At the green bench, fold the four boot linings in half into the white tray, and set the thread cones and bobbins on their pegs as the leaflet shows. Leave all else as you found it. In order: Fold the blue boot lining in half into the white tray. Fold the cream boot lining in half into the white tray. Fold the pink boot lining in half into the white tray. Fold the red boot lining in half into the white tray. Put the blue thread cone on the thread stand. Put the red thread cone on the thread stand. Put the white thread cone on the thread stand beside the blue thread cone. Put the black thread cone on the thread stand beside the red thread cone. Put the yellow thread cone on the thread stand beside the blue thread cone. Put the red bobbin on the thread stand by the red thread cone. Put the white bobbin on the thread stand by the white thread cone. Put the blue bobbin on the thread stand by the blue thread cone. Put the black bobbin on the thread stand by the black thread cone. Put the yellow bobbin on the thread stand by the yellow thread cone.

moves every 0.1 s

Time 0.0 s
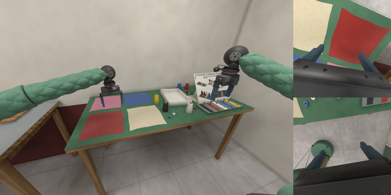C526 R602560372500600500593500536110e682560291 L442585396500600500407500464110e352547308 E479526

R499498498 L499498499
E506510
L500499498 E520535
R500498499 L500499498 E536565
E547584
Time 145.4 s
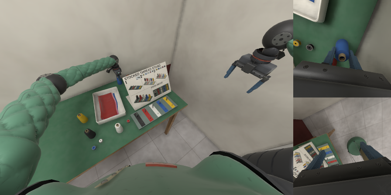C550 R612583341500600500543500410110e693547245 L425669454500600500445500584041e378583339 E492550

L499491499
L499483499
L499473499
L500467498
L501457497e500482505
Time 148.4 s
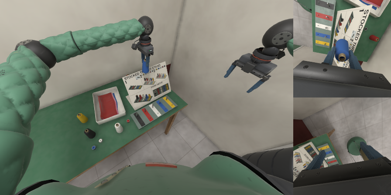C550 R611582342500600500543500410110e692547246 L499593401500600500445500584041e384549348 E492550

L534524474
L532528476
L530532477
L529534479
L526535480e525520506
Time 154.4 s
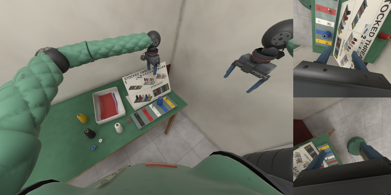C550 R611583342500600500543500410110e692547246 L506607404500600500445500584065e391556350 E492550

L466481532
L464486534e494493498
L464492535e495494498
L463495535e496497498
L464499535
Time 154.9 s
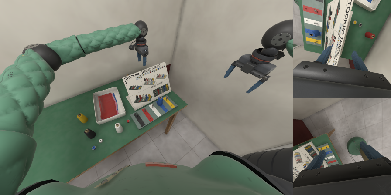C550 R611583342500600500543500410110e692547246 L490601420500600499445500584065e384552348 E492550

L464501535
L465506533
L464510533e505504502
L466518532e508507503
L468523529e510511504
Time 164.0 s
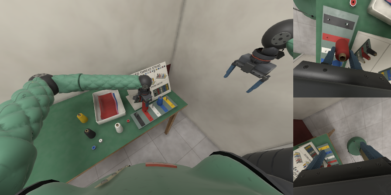C550 R611583342500600500543500410110e692547247 L495651360500600500445500584042e372581337 E492550

L499514498
L499514498
L499514499e505505501
L499514499e506505501
L499513499
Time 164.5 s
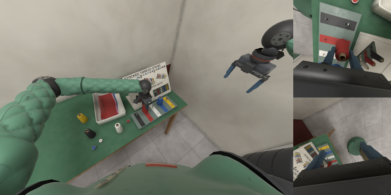C550 R611583342500600500543500410110e692548247 L495660360500600500445500584042e372585337 E492550

L499512499
L499509499
L499506499
L499504499
hold
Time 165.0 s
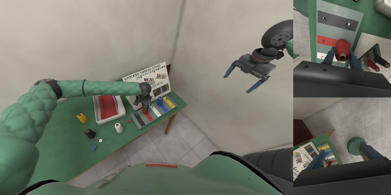C550 R611583342500600500543500410110e692547247 L495665360500600500445500584042e373588336 E492550

hold
L500499499
hold
L499499499500500500522
hold
hold
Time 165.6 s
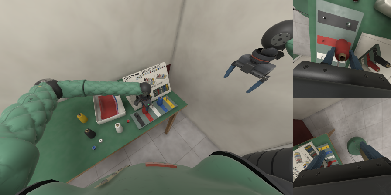C550 R611583342500600500543500410110e692547247 L495665360500600500445500584054e373588336 E492550

hold
hold
hold
L500492498
L500484498
L499475499
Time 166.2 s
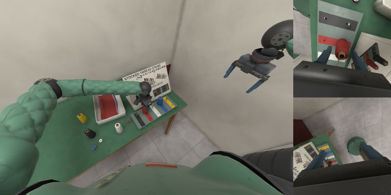C550 R611583342500600500543500410110e692547246 L495662360500600500445500584064e373587336 E492550

L498469498
L491463493
L483464486e484480497
L473475478
L464488472
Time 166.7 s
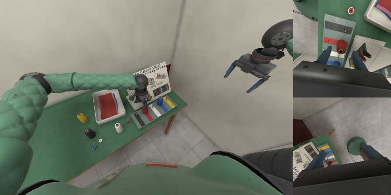C550 R611583342499600500543500410110e692547247 L489645355500600500445500584064e364578334 E492550

L461497469
L460500469
L462502469e467497473
L462502469e467495471
L462501470
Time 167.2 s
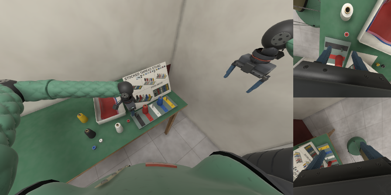C550 R612583342500600500543500410110e693547247 L468646339500600500445500584064e345576318 E492550

L461502469
L462506470
L464512472
L472521478
L482528485e490509482
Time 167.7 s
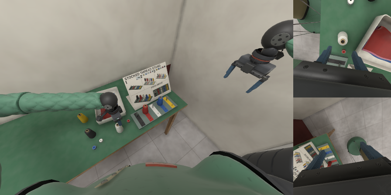C550 R612583342500600500543500410110e693548247 L450652325500600500445500584064e328577299 E492550

L490531492e497511491
L496529497e503513498
L499524499
L499520498
L499514498
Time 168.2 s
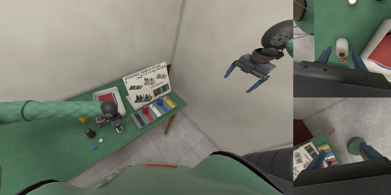C550 R612583343499600500543500410110e693547247 L448665323500600500445500584064e328583295 E492550

L499509499
L499504499
hold
hold
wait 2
L499499499500500500494
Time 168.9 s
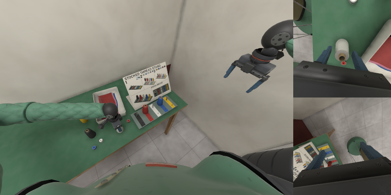C550 R612583342500600500543500410110e693547247 L447669323500600500445500584064e328584295 E492550

hold
hold
hold
L500499499500500500494
hold
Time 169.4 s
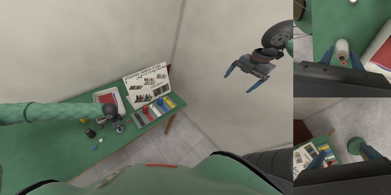C550 R612583342500600500543500410110e693547247 L448669323500600500445500584052e328584295 E492550

L499499499500500500494
hold
L499499499500500500494
hold
L500500499501500500494
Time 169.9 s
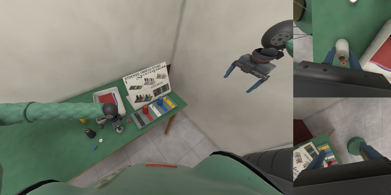C550 R612583342500600500543500410110e693547247 L448669323500600500445500584041e328584296 E492550

hold
L499499499500500500494
hold
hold
hold
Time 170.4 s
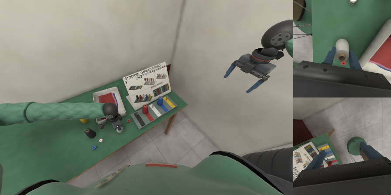C550 R612583342500600500543500410110e693547247 L447669323500600500445500584040e328584295 E492550

L500493499
L500485499
L499475499
L499467499e496483503
L500459499e497478506
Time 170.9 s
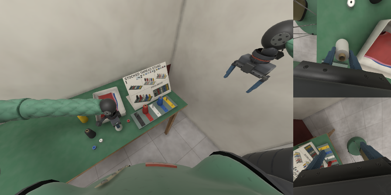C550 R612583342500600500543500410110e693547247 L448660323500600500445500584040e327580296 E492550

L501453499e498476507
L505450503
L510452507
L519461515
L528471521
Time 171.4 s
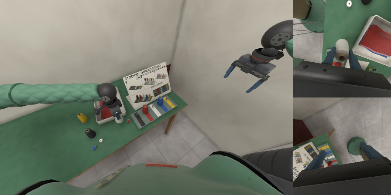C550 R612583343500600500543500410110e693548247 L454634328499600500445500584040e330569304 E492550

L535482525e532493542
L539489528
L539496528
L538498528
L538498528
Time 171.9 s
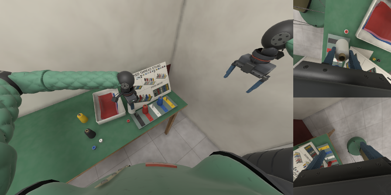C550 R612583342500600500543500410110e692547247 L475631343499600500445500584040e348568324 E492550

L538498528
L539499528e540502530
L539499528e541501528
L539498529e541501526
L539499528e542502524
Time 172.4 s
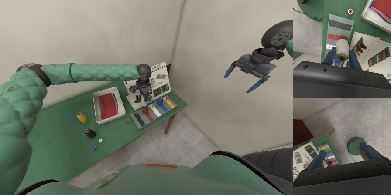C550 R612583342500600500543500410110e692547246 L496631359499600499445500584040e369569339 E492550

L538500528e543503522
L536502527e541505519
L528511520e533510513
L519522513e523515507
L508526506e513517502
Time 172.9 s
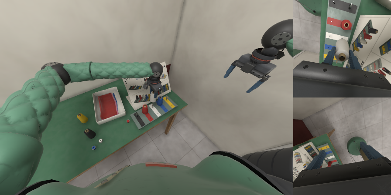C550 R611583342500600500543500410110e692547246 L511636370499600500445500584040e387572347 E492550

L501523501e508515500
L498518499e504512499
L499512498e504508500
L499506498
hold
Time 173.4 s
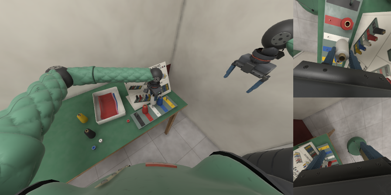C550 R611583342500600500543500410110e692547246 L512646370500600500445500584040e388577346 E492550

hold
hold
L499503499
L499508499
L499511499
L499512499
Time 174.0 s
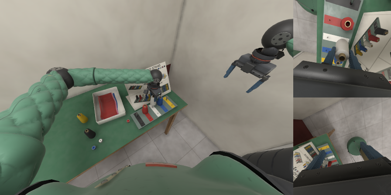C550 R611583342500600500543500410110e692547247 L511649370500600500445500584040e388579346 E492550

L499514499
L499514498
L499513498
L499513499
L499513499
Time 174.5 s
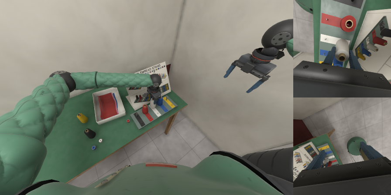C550 R611583342500600500543500410110e692547247 L511656370500600500445500584040e389583345 E492550

L499514499
L500512499
L500509499e505503501
L499506499
L499503499
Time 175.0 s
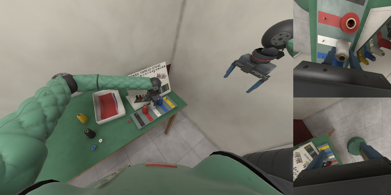C550 R611583342500600500543500410110e692547246 L511664370500600500445500584040e390586344 E492550

L499502498
hold
hold
L500499499500500500524
hold
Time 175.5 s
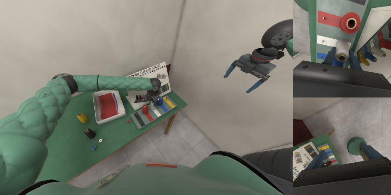C550 R611583342500600500543500410110e692547247 L511664370500600500445500584040e390587344 E492550

hold
L499499499
hold
hold
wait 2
L499492499
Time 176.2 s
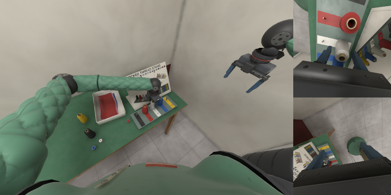C550 R611583342500600500543500410110e692547247 L511664370500600500445500584064e390587344 E492550

L499483499
L499474499
L498469498
L490464494
L479462488
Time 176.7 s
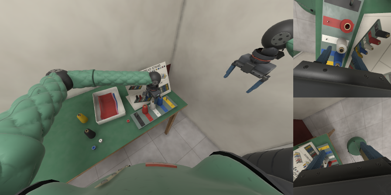C550 R611583342499600500543500410110e692547246 L508649369500600500445500584064e386580345 E492550

L467474483e469486490
L458488478e464490485
L455497477e462495481
L454500476
L455500476
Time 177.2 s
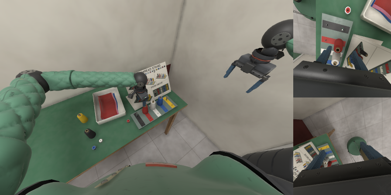C550 R611583342500600500543500410110e692547247 L487645358500600500445500584064e366575335 E492550

L457500476
L456500476
L456500477e462496470
L455500477e463494468
L454500476e463494465
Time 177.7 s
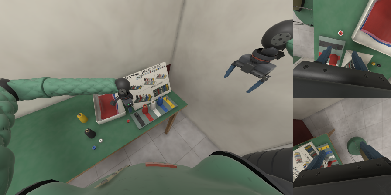C550 R612583342499600500543500410110e692547247 L466645347500600500445500584064e344573318 E492550

L455500476e464494463
L455500476e464493460
L456500477e466491459
L455500477
L455500477
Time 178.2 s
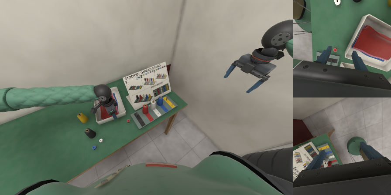C550 R612583342499600500543500410110e693547247 L439646334500600500445500584064e324569295 E492550

L455500476
L456500476
L456500477
L455501476e477487445
L455501476e480486444
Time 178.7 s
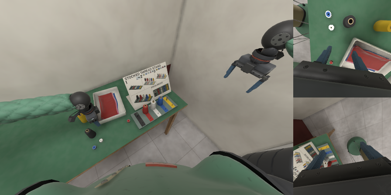C550 R612583343499600500543500410110e693548247 L416647322500600500445500584064e310564265 E492550

L456505477e484489445
L457510478e487492446
L467520483e493498463
L477528488e497503480
L488531494e499506496
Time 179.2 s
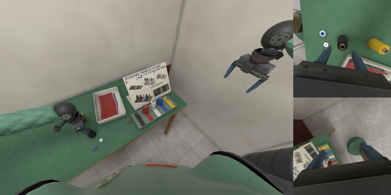C550 R612583343500600500543500410110e693548248 L400655314500600500445500584064e304561242 E492550

L496528497e501507506
L498526499
L499520499
L500515498
L500510498
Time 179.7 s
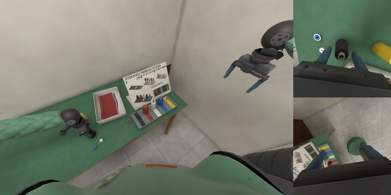C550 R612583343500600500543500410110e693548247 L398668313500600500445500584064e305564244 E492550

hold
L500500499
L500499500
hold
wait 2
L499499499500500500494
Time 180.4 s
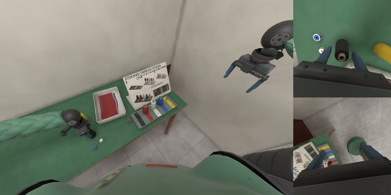C550 R612583343500600500543500410110e693548248 L398669313500600500445500584064e305565245 E492550

hold
L500499499
L500499499500500500494
hold
L499499499500500500494
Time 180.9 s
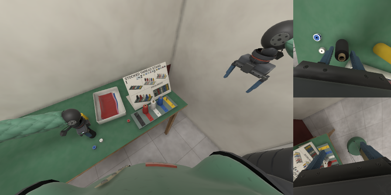C550 R612583343500600500543500410110e693548248 L398669313500600500445500584052e305565245 E492550

hold
L500499499500500500494
hold
L500499499501500499494
hold
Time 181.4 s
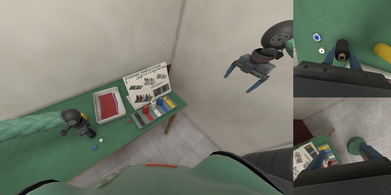C550 R612583343500600500543500410110e693548248 L398669313500600500445500584041e305565244 E492550

L499499499500500500494
hold
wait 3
L500500499
hold
hold
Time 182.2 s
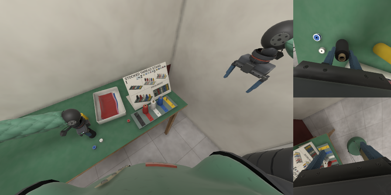C550 R612583343500600500543500410110e693548248 L398669313500600500445500584040e305565245 E492550

L500493499
L500485499
L500475499
L501468499
L505460502
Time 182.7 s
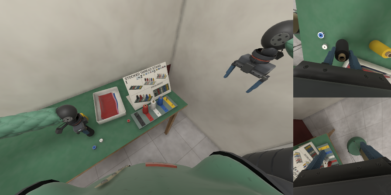C550 R612583343500600500543500410110e693548248 L399658313500600500445500584040e304562242 E492550

L511455505
L522459509e503493525
L532469514
L539480518
L544489519
